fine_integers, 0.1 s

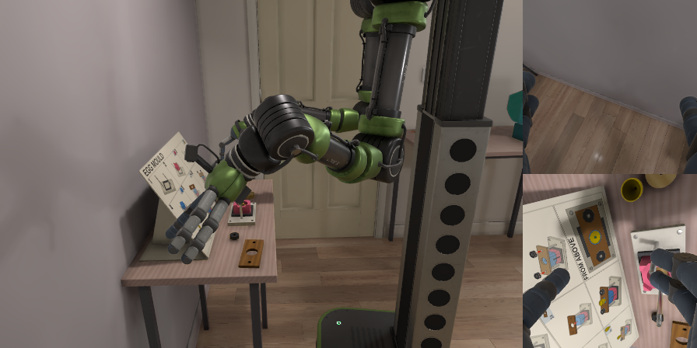R 542 -107 968, 35 9 -93, -94 2 -35, 74, tips 0 -46 145, 12 45 146, -12 45 147. L 455 610 1085, 56 56 -61, 48 -82 -30, 126, tips 0 75 145, 12 -74 147, -12 -74 147. Camera 243 1057 1362, 16 -92 -35, -99 -16 -4
54237,-10666,96753,-19909,19903,-2664,7374,0,-4625,14527,1152,4463,14643,-1152,4455,14670,45541,61006,108527,-24068,-4709,-9992,12610,0,7519,14542,1151,-7410,14652,-1152,-7410,14652

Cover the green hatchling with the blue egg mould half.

58779,-17183,95729,-17785,20856,-3566,7383,0,-4633,14600,1152,4476,14707,-1151,4492,14670,45583,61030,108507,-24059,-4706,-9993,12610,0,7519,14542,1152,-7410,14652,-1151,-7410,14652
